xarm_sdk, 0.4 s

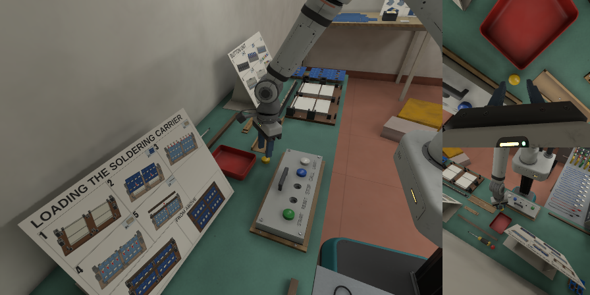R 554 -34 855, 0 0 -100, 63 -78 0, 44. Base. Camera 451 613 1370, 30 -73 -61, -94 -33 -6
arm.set_servo_cartesian([554.0, -34.1, 855.5, 179.9, -0.2, 39.1])
arm.set_gripper_position(339)
base.move(0.0, 0.0, 0.0)

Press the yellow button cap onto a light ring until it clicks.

arm.set_servo_cartesian([553.6, -33.9, 851.8, 179.9, -0.2, 39.1])
